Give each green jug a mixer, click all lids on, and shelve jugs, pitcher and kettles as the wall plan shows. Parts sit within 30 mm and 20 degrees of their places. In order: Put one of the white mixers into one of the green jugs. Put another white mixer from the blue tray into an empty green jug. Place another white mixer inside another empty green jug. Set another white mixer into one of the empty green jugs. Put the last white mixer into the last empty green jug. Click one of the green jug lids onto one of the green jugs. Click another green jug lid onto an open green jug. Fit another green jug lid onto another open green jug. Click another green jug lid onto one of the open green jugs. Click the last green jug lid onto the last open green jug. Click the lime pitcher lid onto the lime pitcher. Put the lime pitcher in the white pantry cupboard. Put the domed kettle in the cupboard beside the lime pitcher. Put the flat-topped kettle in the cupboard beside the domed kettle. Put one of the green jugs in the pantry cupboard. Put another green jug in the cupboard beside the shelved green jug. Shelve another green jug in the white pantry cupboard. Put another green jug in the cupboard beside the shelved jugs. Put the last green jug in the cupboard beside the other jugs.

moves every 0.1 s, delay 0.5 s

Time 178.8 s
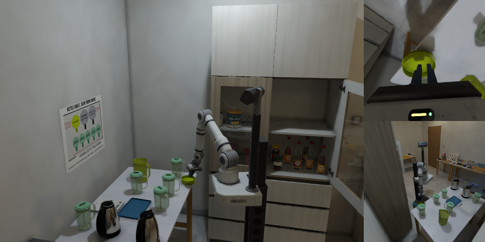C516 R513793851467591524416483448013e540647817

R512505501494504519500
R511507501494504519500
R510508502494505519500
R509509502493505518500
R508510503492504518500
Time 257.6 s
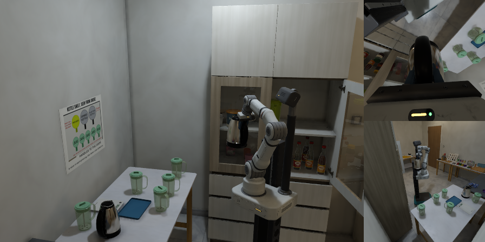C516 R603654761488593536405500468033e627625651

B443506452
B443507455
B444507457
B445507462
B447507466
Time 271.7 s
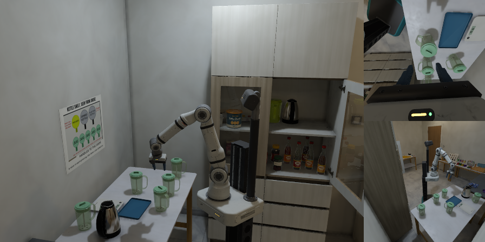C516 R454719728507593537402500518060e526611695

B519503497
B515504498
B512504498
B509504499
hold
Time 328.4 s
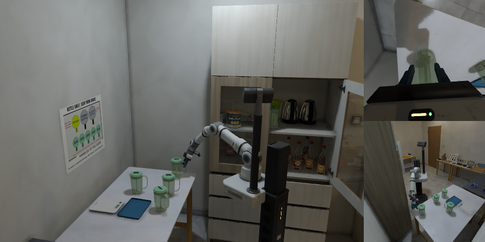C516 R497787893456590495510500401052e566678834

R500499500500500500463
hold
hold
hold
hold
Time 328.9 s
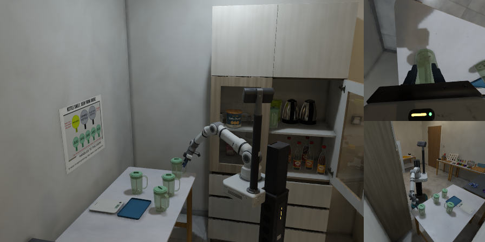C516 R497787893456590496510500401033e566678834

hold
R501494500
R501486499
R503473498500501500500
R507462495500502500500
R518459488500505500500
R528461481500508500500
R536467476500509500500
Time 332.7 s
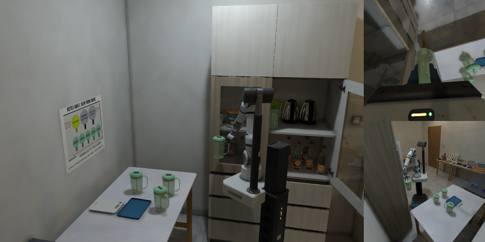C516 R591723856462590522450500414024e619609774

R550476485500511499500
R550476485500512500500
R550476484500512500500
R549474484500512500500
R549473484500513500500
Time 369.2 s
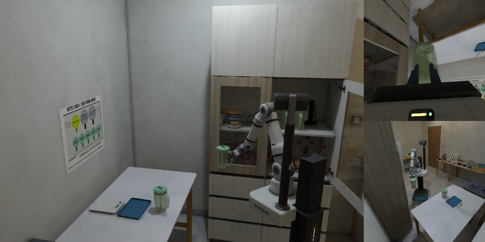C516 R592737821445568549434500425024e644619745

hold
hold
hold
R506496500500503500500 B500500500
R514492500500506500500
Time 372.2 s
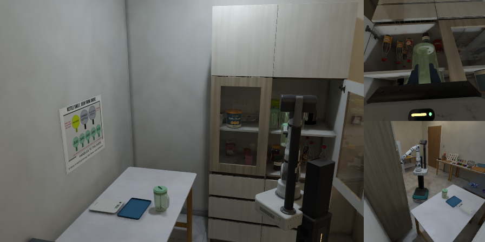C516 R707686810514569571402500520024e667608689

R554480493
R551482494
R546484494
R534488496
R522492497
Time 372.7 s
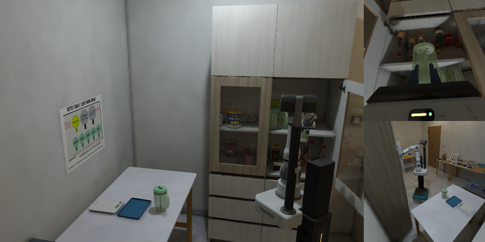C516 R732676808517569571403499524024e670608695

R510496499
hold
hold
R499499500
hold
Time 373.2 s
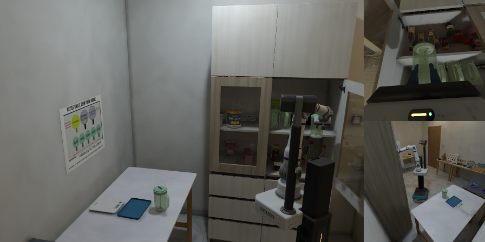C516 R759667804517569571403500524024e679609702

hold
R501499506
R502499513
R504500525
R506500535
R507499542
R507499545
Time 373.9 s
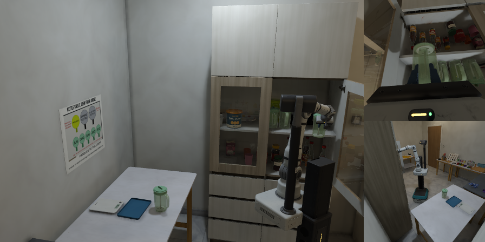C516 R762666804517568571403500524024e681609703

R507498545
R507498544
R508499544
R508499544
R507499545502500499500
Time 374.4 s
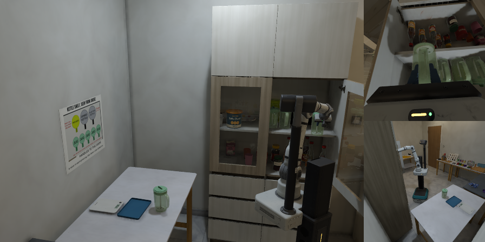C516 R764666815517569571403500524024e688611711

R507498545
R507498544
R507499543
R506503536
R505507526
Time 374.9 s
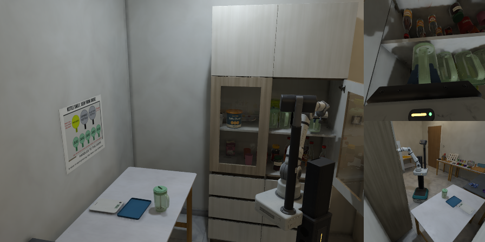C516 R769666840517569570403500524024e698619728

R502509514
R501509505500500500528
R500506500
hold
hold
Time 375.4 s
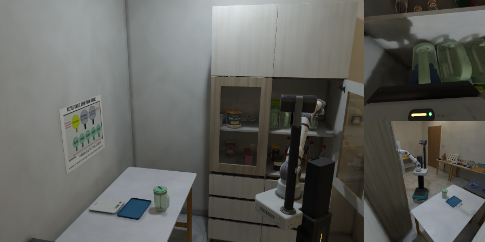C516 R772666862518568571403500524024e706631745

hold
R500500500
hold
hold
R498499493
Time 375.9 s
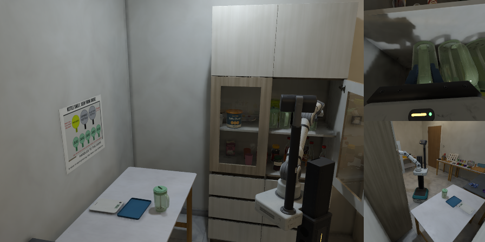C516 R773670866517568571403500524032e708634748

R496498484
R493496470
R489495459
R482497452499500500500
R474501452498500500500
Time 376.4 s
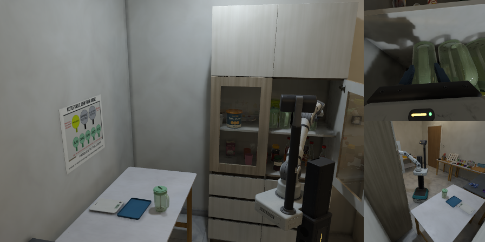C516 R773670866517568571403500524052e708634748

R462508461496499499500
R453514472494499499500
R447518480493498499500
R446519484493498499500
R446519484493497499500
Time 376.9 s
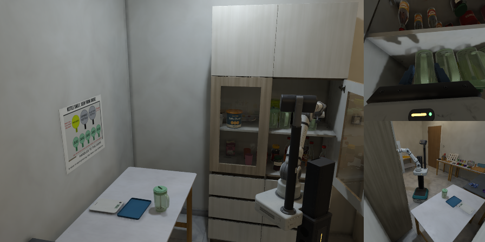C516 R767669848518568571403500524052e700622734

R446518484494497499500
R446519484495497499500
R446519484495497500500
R447519484495496500500
R447519484496495500500
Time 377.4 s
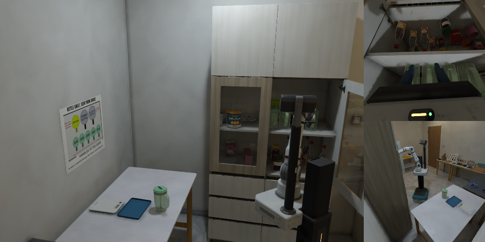C516 R742676835518574564402505521052e685613720

R447519484496495500500
R447519484496496500500
R447520484497496500500
R447520484497495500500
R447520484497494500500
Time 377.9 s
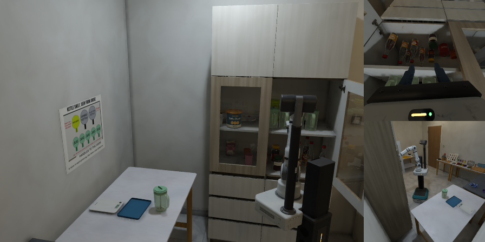C516 R714686827515580559401508515052e675609710

R447520484497494501500
R447520483498494501500
R447520483498494501500
R447520483498494501500
R447520483498494501500
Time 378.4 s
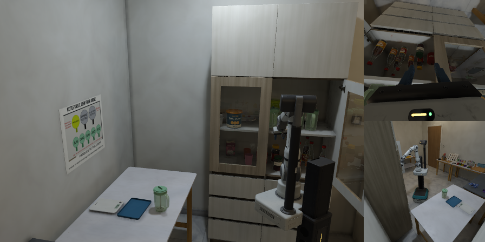C516 R686696819512583555401509507052e670608702

R447520482499494501500
R447519481499494501500
R447519480499493501500
R448519480498493501500
R448519480498494501500
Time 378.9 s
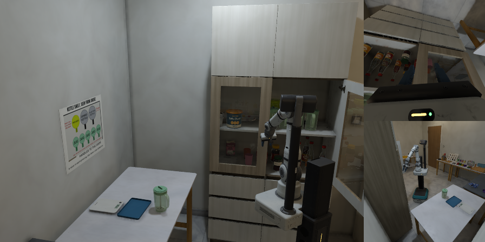C516 R661706811506585553400509498052e667608700

R448519480499494501500
R448520480499494501500
R448520480499494501500
R448519480499494501500
R448519480500494501500
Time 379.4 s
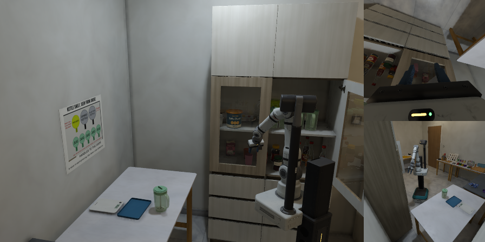C516 R631716800499586551401508486052e664608703

R449520480500495501500
R449520480501495500500
R449520480501495500500
R448520480502495501500
R449520479502495501500
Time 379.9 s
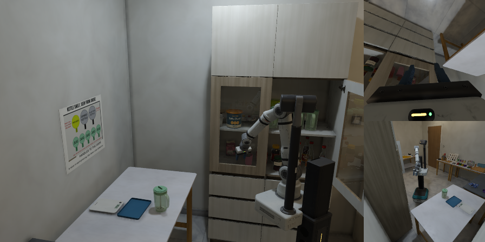C516 R604726790494586550403507476052e654610709

R450520479502495501500
R450520479503495502500
R450520479504496502500
R450520478504496502500
R450520477504495502500
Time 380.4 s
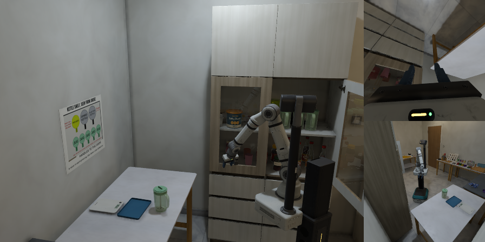C516 R577737779489585552406508468052e637615715

R450521477505495503500
R450521478505495504500
R450521478505495504500
R450521478505494504500
R450521477506494504500
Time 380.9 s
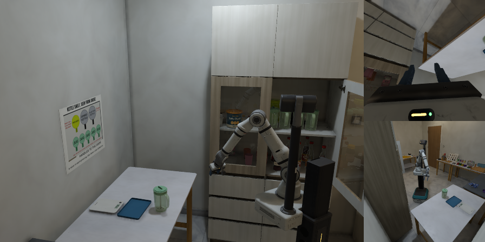C516 R554747769484582556408508462052e616625714

R450521478506494505500
R449521478506494506500
R449521478506494506500
R449521478506494506500
R449522477506493506500
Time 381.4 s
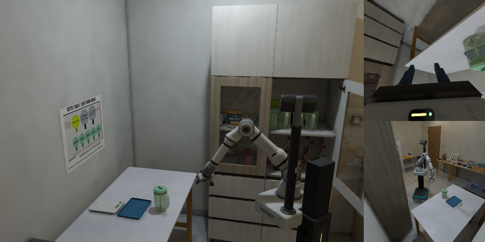C516 R525759756474574561412507454052e598638709

R450522478506493507500
R450521478506493508500
R453519479506493507500
R458518480505494507500
R469513485504495505500
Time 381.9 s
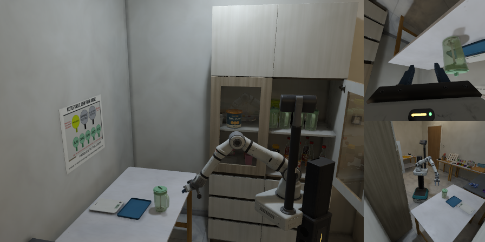C516 R502769746462566565416505447052e582657701

R480508491503497504500
R490502497
R497501499
hold
hold
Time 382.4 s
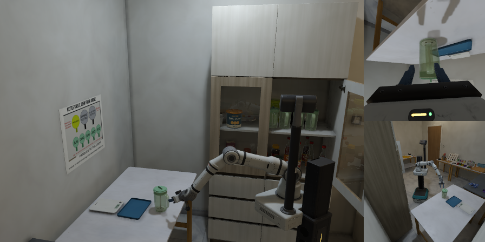C516 R476781734447552567422501437052e572680694

hold
R499501504
R497504508500499500500
R493509515
R489513520
R486515522
R485514520
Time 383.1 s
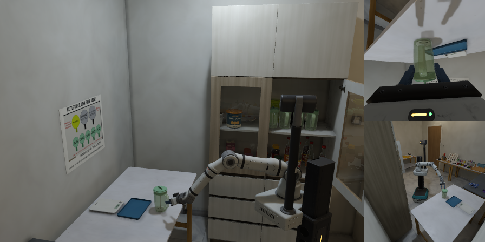C516 R472782732444550567423500436052e570686693

R488511514
R492507509
R496502504
hold
hold
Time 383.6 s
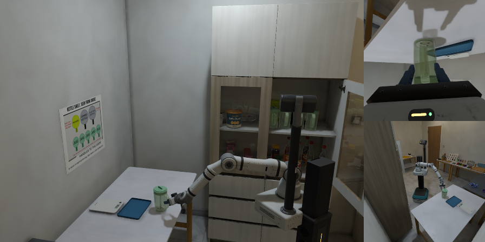C516 R468787740444550566424500435052e569694697

R500500500500499500460
R500500500500500500460
R501500500500500500460
R500500499500500500460
R500500500500500500464
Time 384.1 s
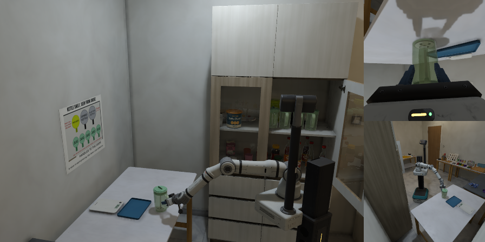C516 R464791745444550566424500435052e568700700

R500500500
hold
hold
hold
hold
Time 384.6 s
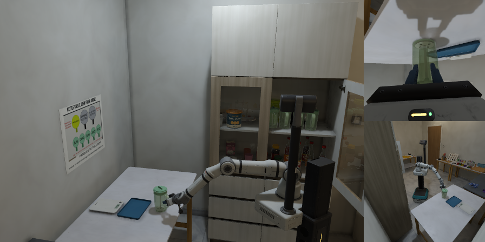C516 R464791745444550566424500435032e568700700

R500494500
R501486500
R503472502
R508461504500501500500
R518456509500503500500
R529458513500505500500
R537462517500506500500
R540465518500506500500
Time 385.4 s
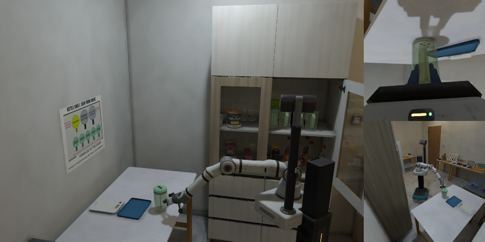C516 R464789745444550566424500435024e569698700

R539469517500506500500
R536473514500505500500
R526481511
R517488507501502500500
R507495503
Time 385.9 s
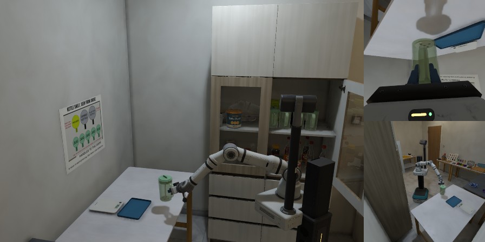C516 R475769749447551568421500439024e574675702

R502498500
R500499500
hold
hold
hold
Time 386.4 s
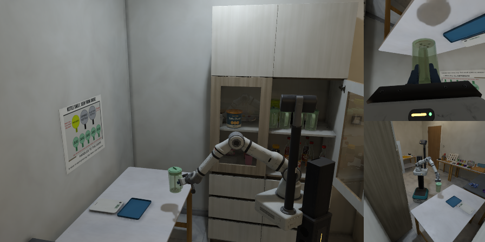C516 R490757756452551572417500444024e582658705

R506496502
R513490504500501501500
R524481509500503501500
R533475513501504500500
R541470517501504500500
R545467518501504500500
R546466518501504500500
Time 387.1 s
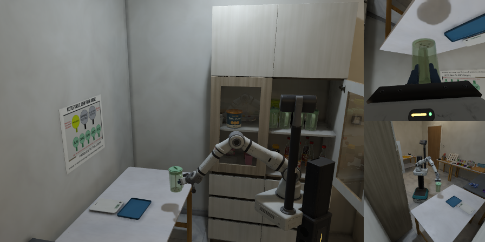C516 R492756756453551572417500445024e582657705

R546467518501504500500
R546467519500504500500
R546467520500504500500
R546468520500504500500
R546469520500504500500
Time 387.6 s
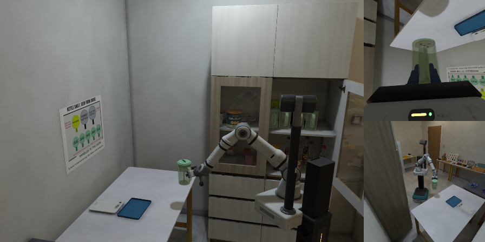C516 R509743763456550575414500450024e594642707

R546468520500504500500
R546468521500503500500
R546468520500503500500
R545469520500503500500
R546470520500504500500
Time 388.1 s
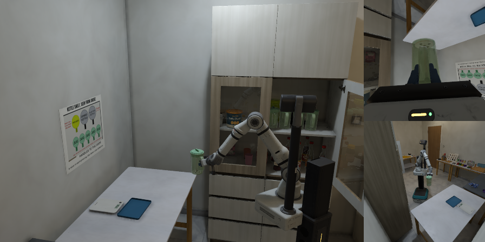C516 R530728772461550577411500455024e613626709

R547470520500504500500
R547471519500503500500
R548471518500503500500
R549472517500504500500
R549473517500504500500
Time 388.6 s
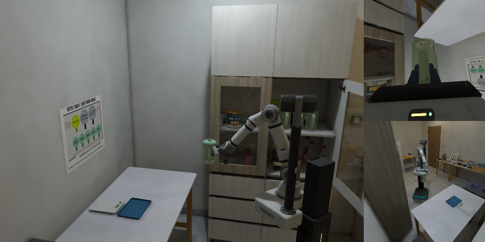C516 R554712782465551579409500460024e636614708

R550474516500505500500
R550474516501505500500
R551475514501505499500
R552477514500505499500
R553478513500506500500
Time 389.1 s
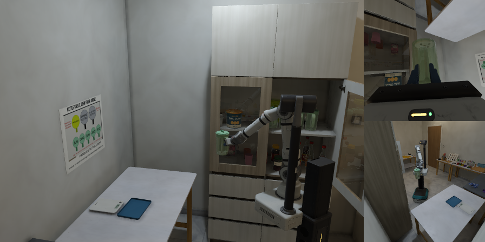C516 R578697792469551580407499464024e658608700

R553478513501507500500
R554480513501507499500
R554481513501508499500
R553483513501509500500
R552485512501509500500
